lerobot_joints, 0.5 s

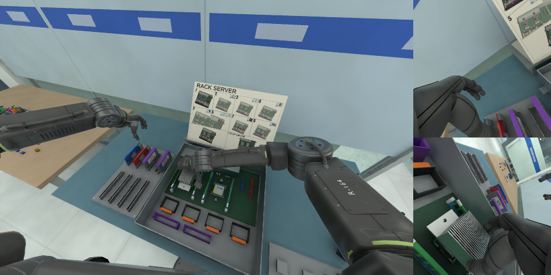R joints 75 11 -106 96 42 -46 23, 461 113 72, 29 -11 -95, 24 97 -4, 50, tips 14 10 104, 19 73 105, 5 72 105, -8 36 47, -18 35 43. L joints 108 70 -118 108 64 -50 50, 546 331 216, 0 0 -100, -100 -1 0, 58, tips 13 -4 105, 20 -75 105, 6 -74 105, -8 -34 56, -18 -33 50. Torso joints 772. Base. Camera 135 9 637, 69 5 -72, 8 -100 0
{"right_j1.pos": 75.0, "right_j2.pos": 11.1, "right_j3.pos": -105.6, "right_j4.pos": 95.8, "right_j5.pos": 41.7, "right_j6.pos": -45.6, "right_j7.pos": 22.9, "right_grip.pos": 62, "right_thumb_x.pos": 13.7, "right_thumb_y.pos": 9.6, "right_thumb_z.pos": 104.3, "right_index_x.pos": 19.4, "right_index_y.pos": 72.7, "right_index_z.pos": 105.1, "right_middle_x.pos": 4.8, "right_middle_y.pos": 72.1, "right_middle_z.pos": 104.6, "right_ring_x.pos": -8.3, "right_ring_y.pos": 36.0, "right_ring_z.pos": 47.3, "right_little_x.pos": -18.4, "right_little_y.pos": 34.6, "right_little_z.pos": 42.9, "left_j1.pos": 108.4, "left_j2.pos": 69.6, "left_j3.pos": -118.2, "left_j4.pos": 108.2, "left_j5.pos": 64.3, "left_j6.pos": -49.9, "left_j7.pos": 50.1, "left_grip.pos": 71, "left_thumb_x.pos": 12.6, "left_thumb_y.pos": -4.1, "left_thumb_z.pos": 104.6, "left_index_x.pos": 20.1, "left_index_y.pos": -74.7, "left_index_z.pos": 105.4, "left_middle_x.pos": 5.6, "left_middle_y.pos": -74.0, "left_middle_z.pos": 104.7, "left_ring_x.pos": -8.0, "left_ring_y.pos": -33.6, "left_ring_z.pos": 55.6, "left_little_x.pos": -18.2, "left_little_y.pos": -33.0, "left_little_z.pos": 49.8, "t1.pos": 772.2, "forward.pos": 0.0, "left.pos": 0.0, "turn_left.pos": 0.0}

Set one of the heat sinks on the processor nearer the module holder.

{"right_j1.pos": 74.0, "right_j2.pos": 12.8, "right_j3.pos": -105.2, "right_j4.pos": 96.5, "right_j5.pos": 39.1, "right_j6.pos": -43.4, "right_j7.pos": 23.2, "right_grip.pos": 44, "right_thumb_x.pos": 13.6, "right_thumb_y.pos": 40.6, "right_thumb_z.pos": 97.3, "right_index_x.pos": 18.9, "right_index_y.pos": 56.2, "right_index_z.pos": 103.5, "right_middle_x.pos": 5.7, "right_middle_y.pos": 58.1, "right_middle_z.pos": 102.5, "right_ring_x.pos": -8.4, "right_ring_y.pos": 35.3, "right_ring_z.pos": 46.9, "right_little_x.pos": -18.1, "right_little_y.pos": 34.6, "right_little_z.pos": 42.9, "left_j1.pos": 108.4, "left_j2.pos": 69.6, "left_j3.pos": -118.2, "left_j4.pos": 108.2, "left_j5.pos": 64.2, "left_j6.pos": -50.0, "left_j7.pos": 50.1, "left_grip.pos": 72, "left_thumb_x.pos": 12.7, "left_thumb_y.pos": -4.5, "left_thumb_z.pos": 104.6, "left_index_x.pos": 20.1, "left_index_y.pos": -74.8, "left_index_z.pos": 105.4, "left_middle_x.pos": 5.5, "left_middle_y.pos": -74.2, "left_middle_z.pos": 104.7, "left_ring_x.pos": -8.0, "left_ring_y.pos": -33.6, "left_ring_z.pos": 55.7, "left_little_x.pos": -18.1, "left_little_y.pos": -33.0, "left_little_z.pos": 49.9, "t1.pos": 772.2, "forward.pos": -0.1, "left.pos": 0.3, "turn_left.pos": 0.0}
